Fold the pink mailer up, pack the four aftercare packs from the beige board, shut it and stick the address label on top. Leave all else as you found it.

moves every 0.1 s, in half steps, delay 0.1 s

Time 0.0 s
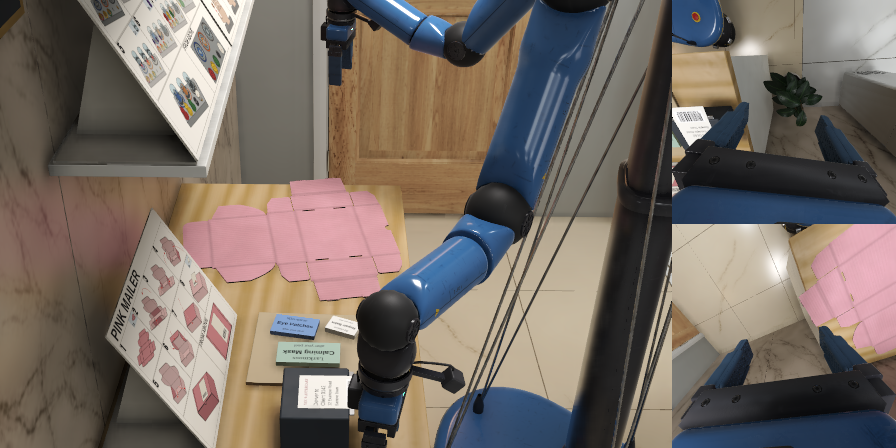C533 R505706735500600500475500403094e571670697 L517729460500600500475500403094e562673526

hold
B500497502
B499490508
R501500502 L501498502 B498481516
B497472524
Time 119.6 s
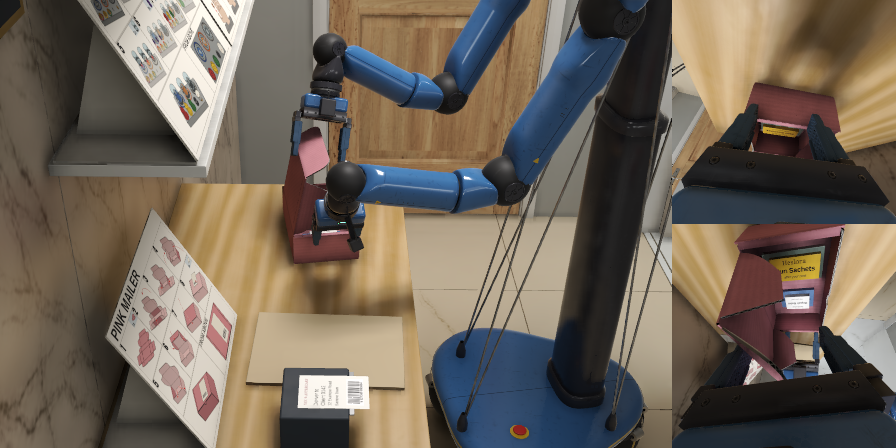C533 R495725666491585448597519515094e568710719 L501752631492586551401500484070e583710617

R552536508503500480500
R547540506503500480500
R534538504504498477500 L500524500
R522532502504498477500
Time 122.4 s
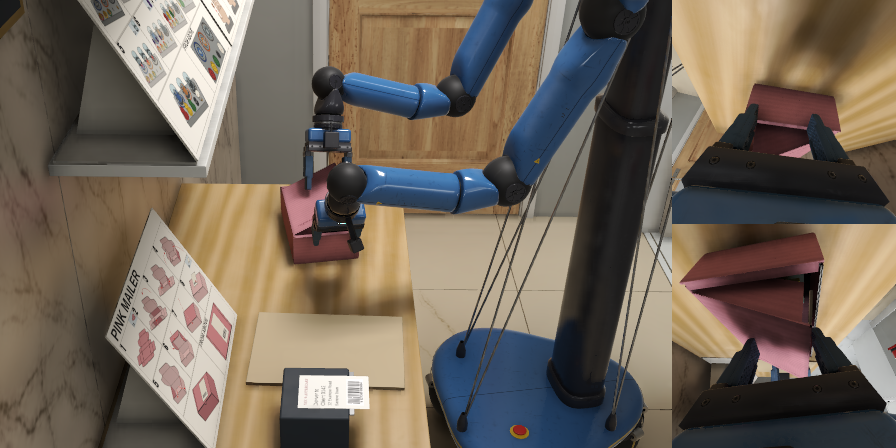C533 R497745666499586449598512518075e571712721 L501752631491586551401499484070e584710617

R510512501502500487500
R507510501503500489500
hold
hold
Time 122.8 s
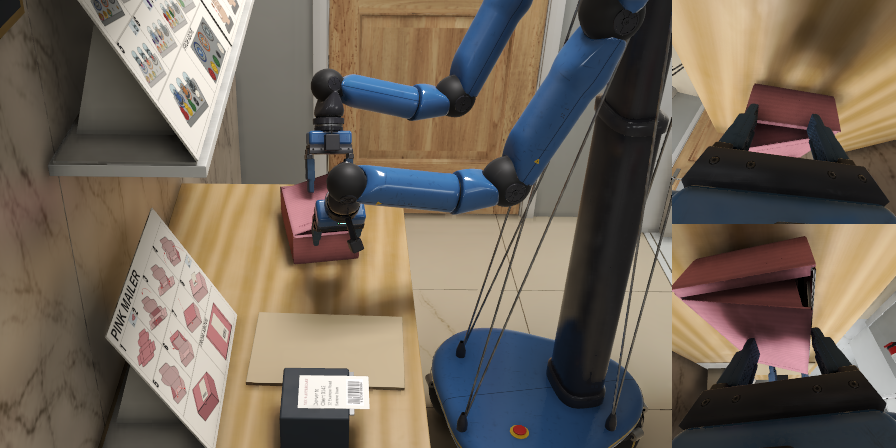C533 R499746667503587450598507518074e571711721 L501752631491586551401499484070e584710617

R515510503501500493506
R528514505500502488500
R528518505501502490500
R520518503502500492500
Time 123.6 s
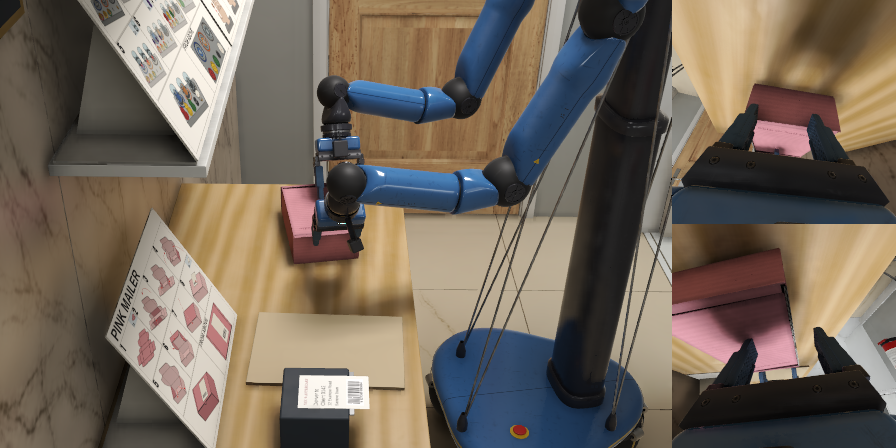C533 R505750668507587451599501517080e574713722 L501752630491586550401499484070e584710617

L509470491
R502510499 L512456475502496499500
R502494499 L516460446515478499500
R500476500 L521470418529460495500
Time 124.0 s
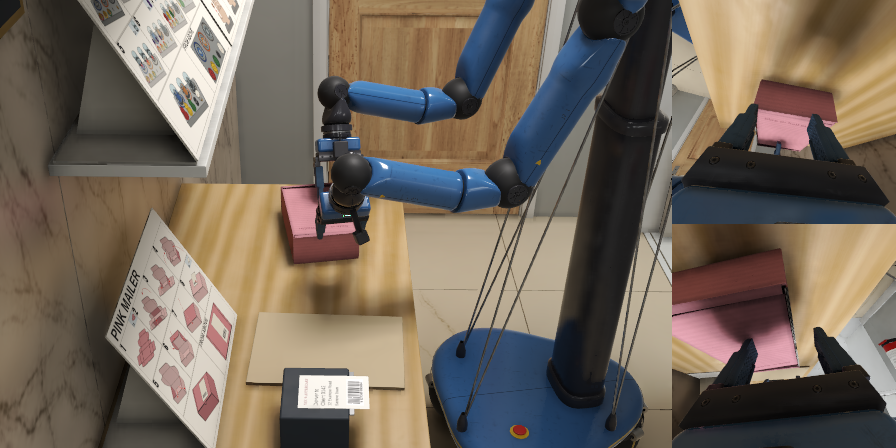C533 R505750668507587451599501517080e575713722 L504745625488584553403501476071e586711615

R496464500504500500500 L525474391537452493500
R494466501509500504500 L529476374540450494500
R489472504513500507500 L531478365542448493500
R478474510515502507500 L530480358542448493500
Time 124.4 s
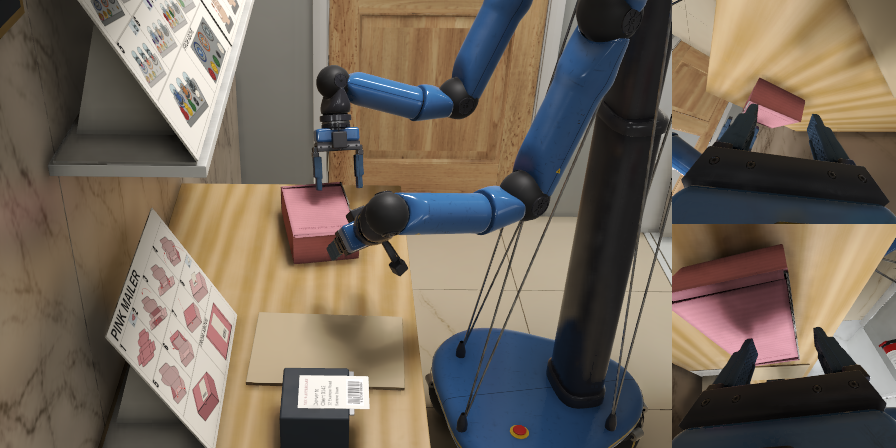C533 R504744668506589455599502517080e573713721 L509740602471569566416515448071e591712608

R466476512516502509500 L528484355542446493500
R458480514516500509500 L528492355542446493500
R448482517516500509500 L527496358545446494500
R441486521517502511500 L524498361547446495500
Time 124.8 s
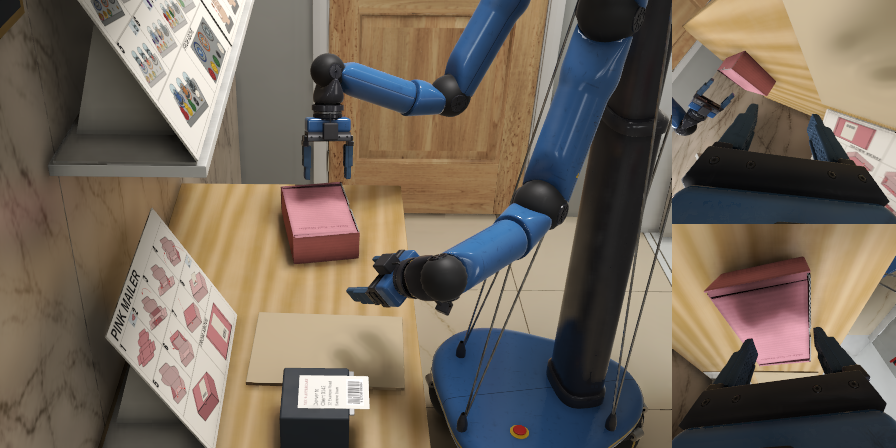C533 R494738672498595467598507517080e566709717 L517737566443545568448544427071e597708591

R435488522517502511500 L523504367548444496500
R436492521515500510500 L519508373548444496500
R459496513508500507500 L514512385548444496500
R487498505 L510516394549444498500
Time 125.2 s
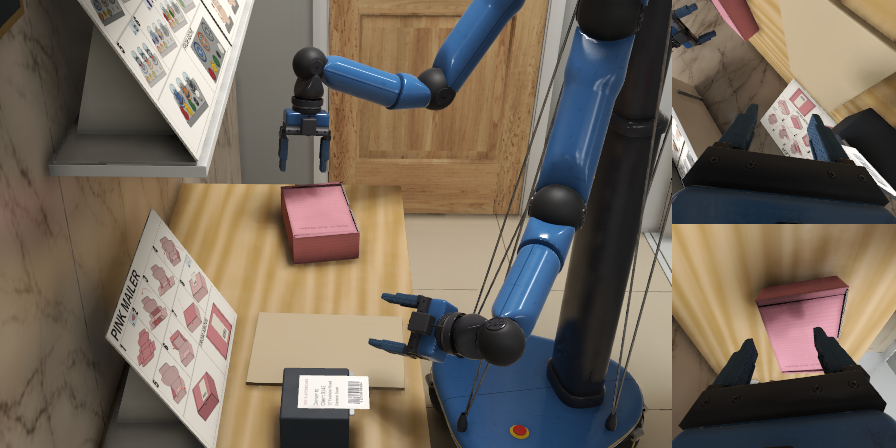C533 R482736675492597477598512517080e558704715 L521738537417524551480572434071e601703578

L509522408553444501500
L506524419554444502500
L503530435554444502500
L499532448555442504500
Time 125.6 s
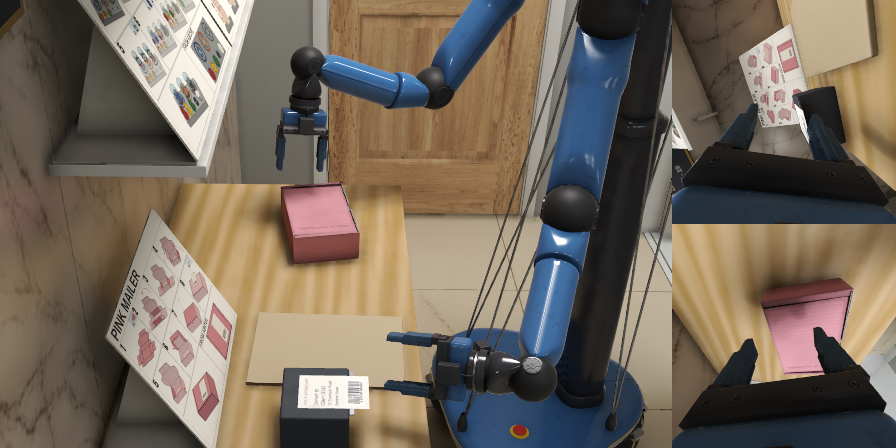C533 R482736675491597477598513517080e558704715 L523743519402507519500594465071e604701575

L493534467555442509500
L492530481551446511500
L494520494532466508500
L496506502511488503500
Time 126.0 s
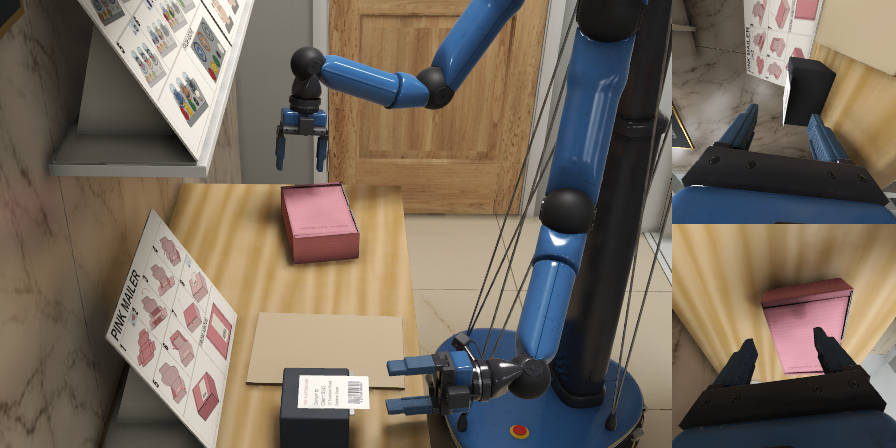C533 R482736676492597477598512517080e558704715 L523749513401500484500600500071e607709587

R500500500
hold
hold
L499500503
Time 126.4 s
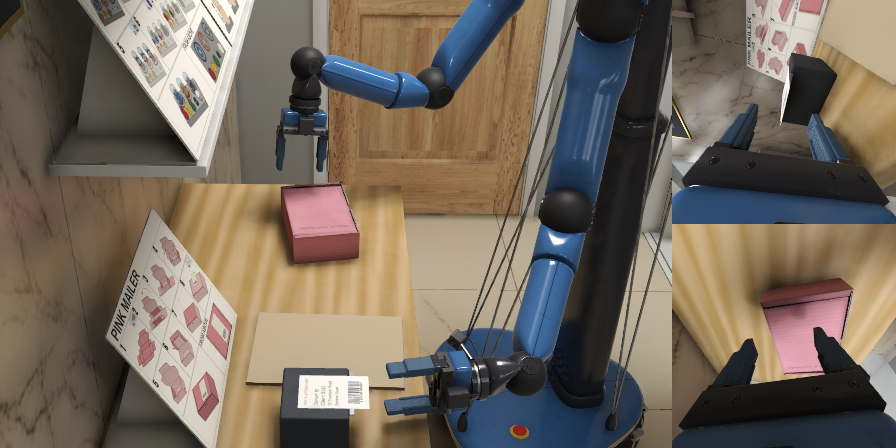C533 R481736675492597477598512517080e558704715 L523749513401500483500600501071e607710588

R500500500 L499500503
L496500502
hold
hold
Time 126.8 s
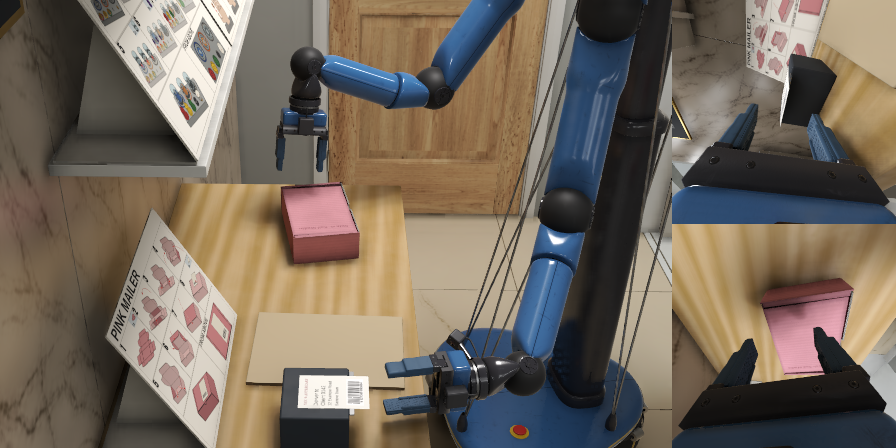C533 R481736676492597477598513517080e558704715 L522749514401500483500600500071e607709588

R500500500
hold
L493498499500500500460
R500500500 L475498496498500501500
L462500493
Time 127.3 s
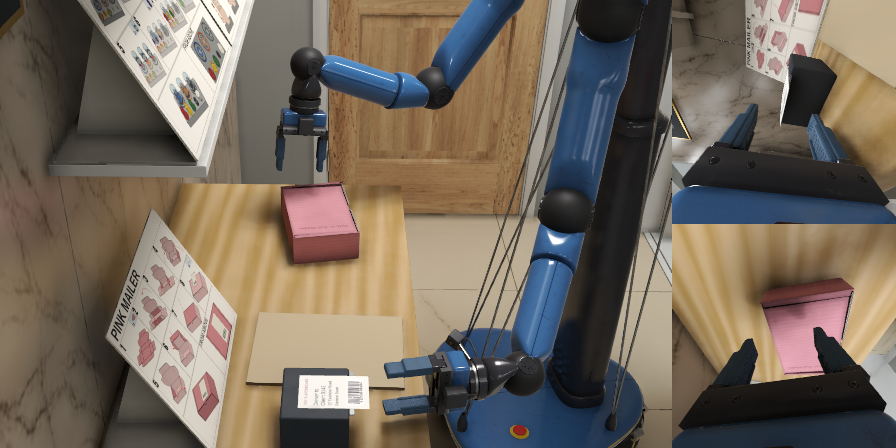C533 R481736676491597477598513517080e558704715 L521749513401500483500600500071e605708586

L459500493
L465500494
L475500496
L486500499
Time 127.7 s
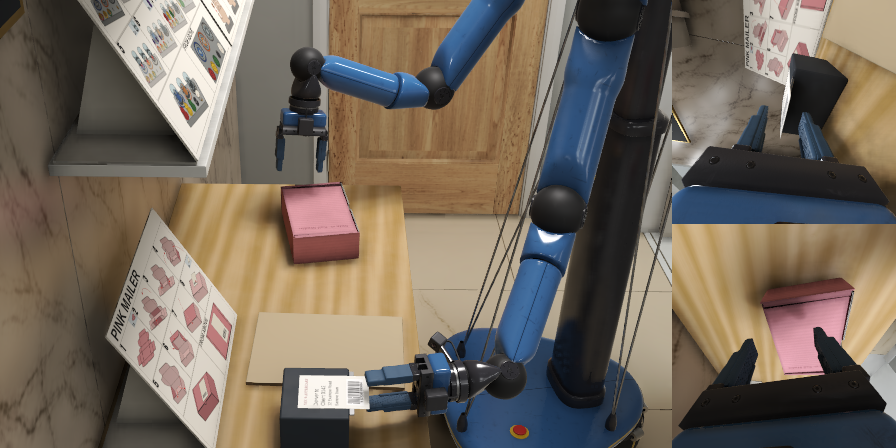C533 R481737675492597477598512517080e558704715 L513749512401500483500600500038e601705582

hold
L500498500
hold
hold
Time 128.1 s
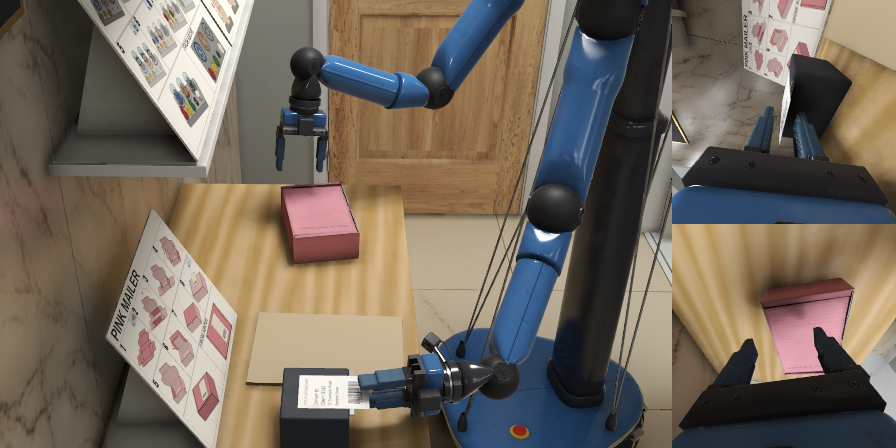C533 R481737675491597477598513517080e558704715 L511749512401500483500600500031e599703580

hold
hold
L502500499
hold
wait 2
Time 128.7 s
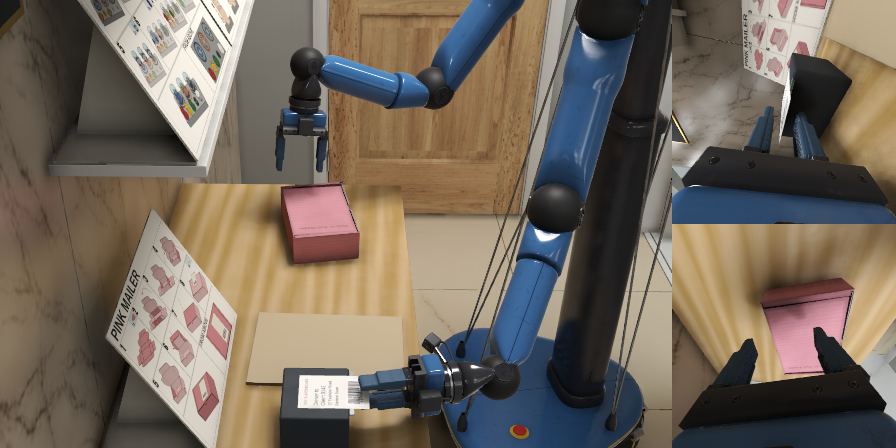C533 R481737675492597477598513517080e558704715 L511749511401500483500600500031e599703580

R500500500500500500460 L500498500500500500470
R500500500500500500460
R500498500500500500460
hold
R501500502500500500460
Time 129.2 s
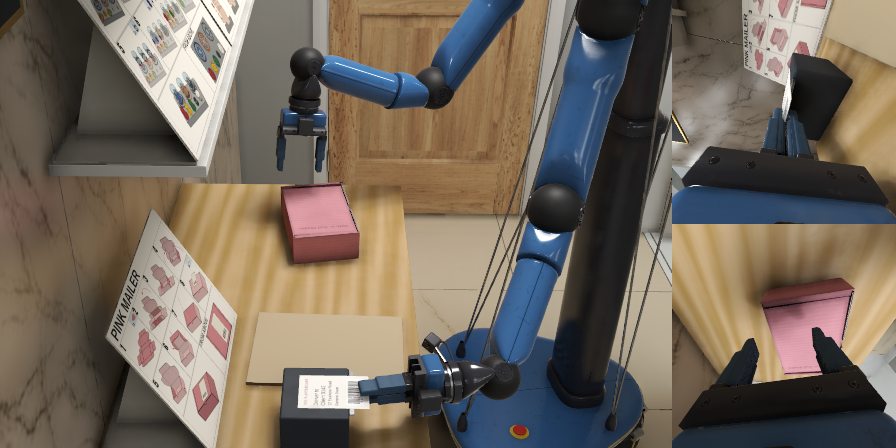C533 R481736675492597477598512517068e558704715 L511749511401500483500600500001e599703580

R501500502500500500460
R500500500500500500465
hold
hold
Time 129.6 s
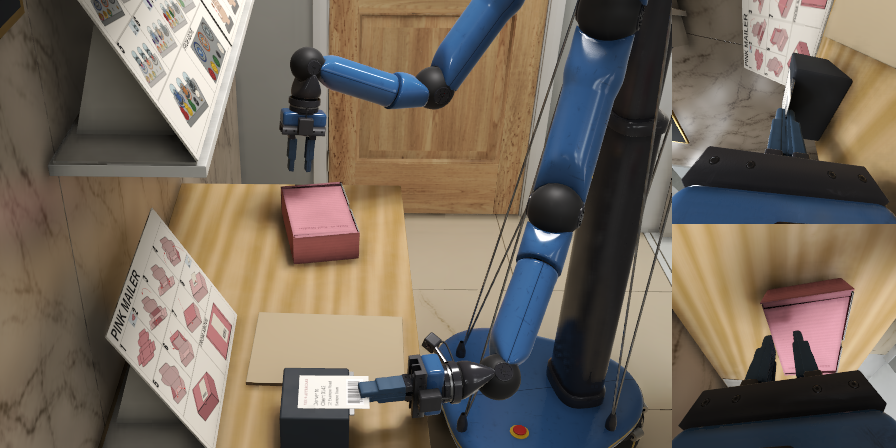C533 R481737675492597477598512517020e558704715 L511749511401500483500600500000e599703580

hold
hold
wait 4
L500496500
L502490499
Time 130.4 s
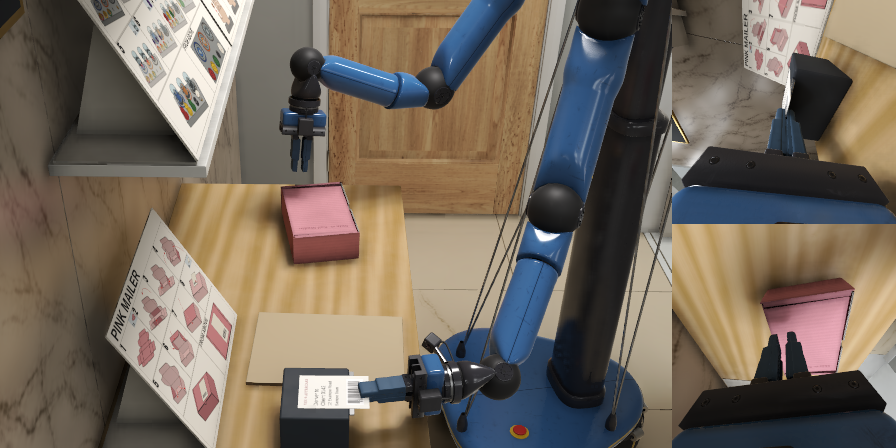C533 R481737675492597477598512517012e558704715 L511749511401500483500600500000e599703580

L504484500
L510474501
L518464504
L512456521498504501500
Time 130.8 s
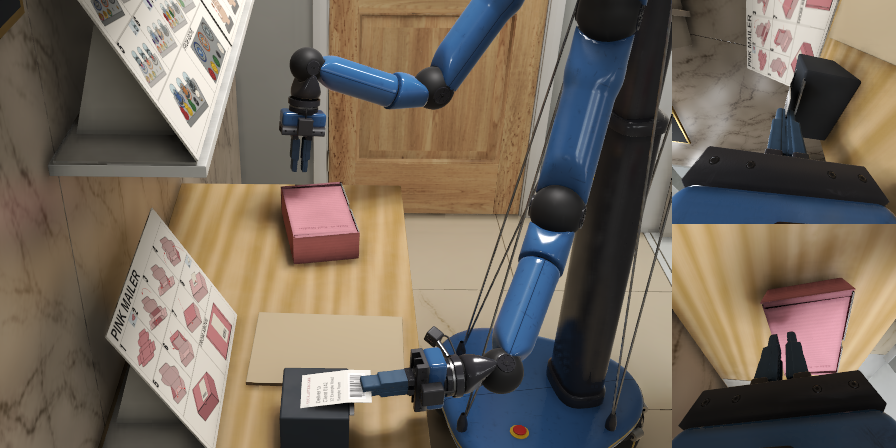C533 R481737675492597477598512517012e558704715 L513744512401500483500600500000e603708586

L496450555498510501500
L482454583496510502500
L472466599495508503500
L467476610495504503500
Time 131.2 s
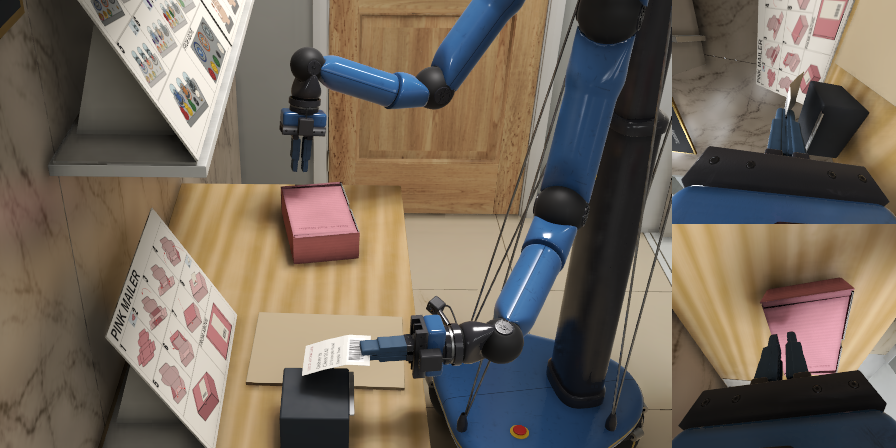C533 R481737675492597478598512517012e558704715 L511735525401500489500600498000e607713596

L464484618495500503500
L467488623496498502500
L470488624498496501500
L474490624500494500500
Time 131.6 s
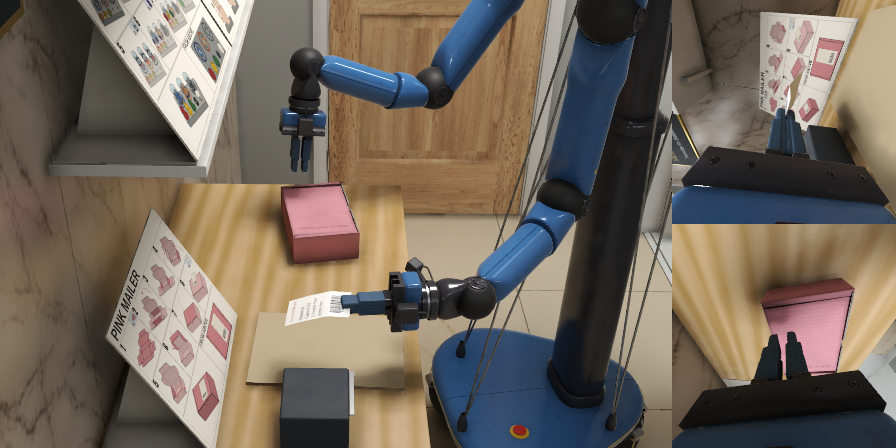C533 R481737675492597478598512517012e558704715 L502731554401499488499600495000e615719618

L480492622500494500500
L487494619500492500500
L493496611502492499500
L495498603504492498500
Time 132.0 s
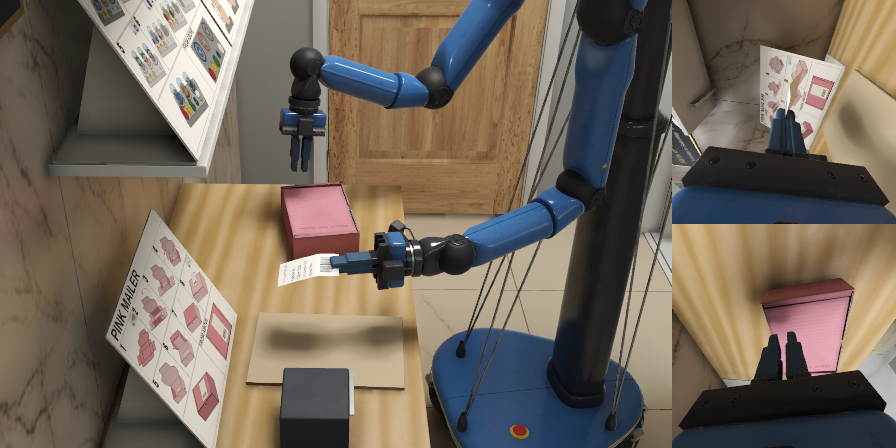C533 R481737675492597477598512517012e558704715 L499730580402500481501600495000e627719628

L494500597504492498500
L492502593504494498500
L487504589504496498500
L486506592504496498500
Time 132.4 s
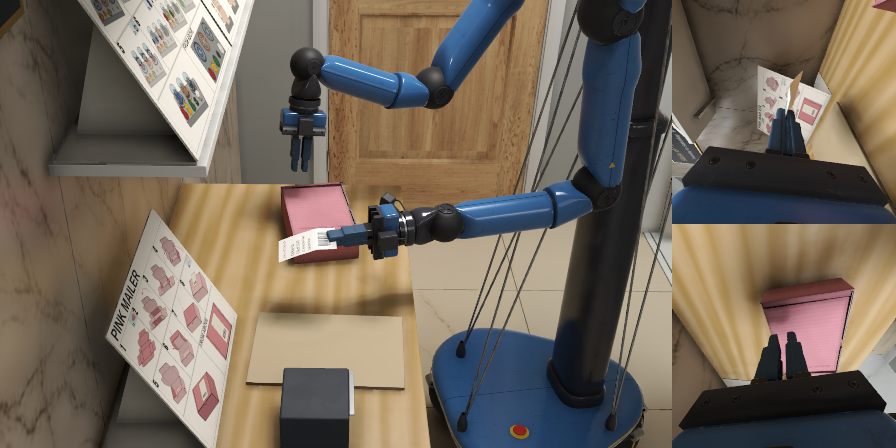C533 R481737675492597477598512517012e558704715 L498731599403502477503600498000e632719628

L491510596504494498500
L496512600502494499500
L500512605502494499500
L507512613502494499500
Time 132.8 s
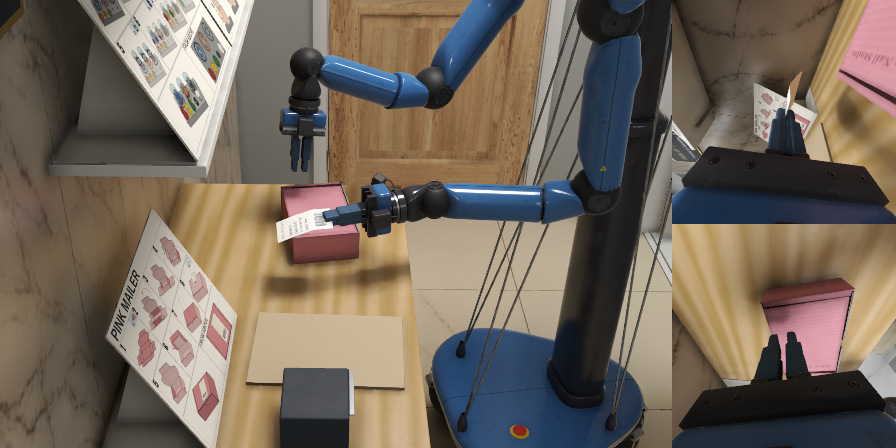C533 R481737675492597478598512517012e558704715 L496733620404503472504600500000e631719625

L513514620502494499500
L522514627500494500500
L532516633498494501500
L531510606498496501500
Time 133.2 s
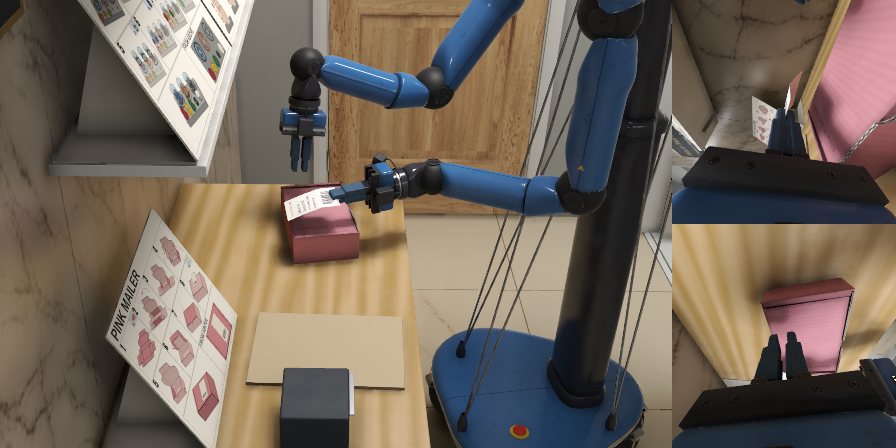C533 R481737675492597478598512517012e558704715 L500736648406504467504600501000e624719625

L516504550
hold
L498500496
hold
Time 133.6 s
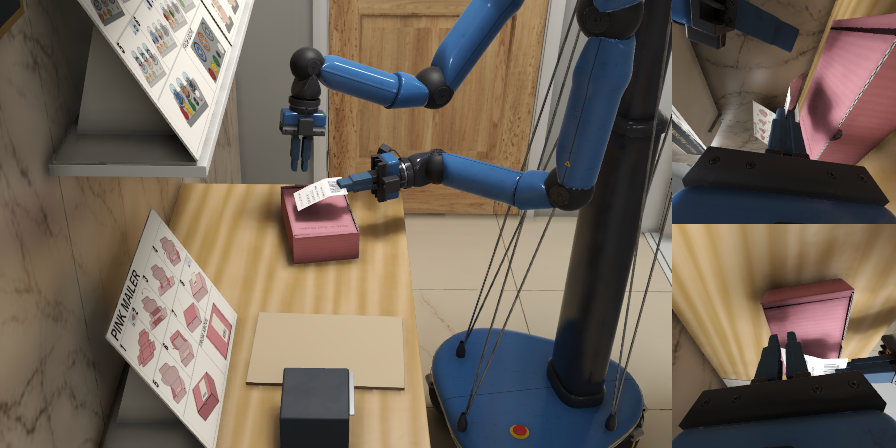C533 R481737675492597477598512517012e558704715 L503737658406503466503600500000e619719629

hold
hold
L498500501
hold
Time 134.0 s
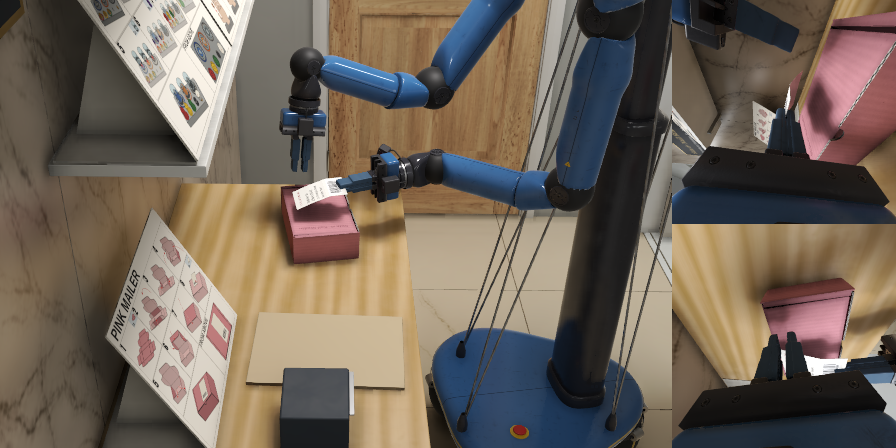C533 R481737675492597477598512517012e558704715 L503737658406503466503600500000e619719629

hold
hold
R501502472507500496500 L499512498500500496500
R501506447512500493500 L497524499502500492500
